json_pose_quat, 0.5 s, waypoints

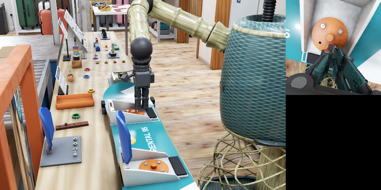R 546 85 82, -1 0 -100, 17 -99 0, 9. Base. Camera 570 1203 600, -2 -92 -39, -100 2 0
{"arm": {"position": [0.546, 0.085, 0.082], "rotation": [0.001, 0.996, 0.085, -0.004], "gripper": 0.009}, "base": [0.000, 0.000, 0.000]}

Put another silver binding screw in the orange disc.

{"arm": {"position": [0.546, 0.086, 0.075], "gripper": 0.000}}
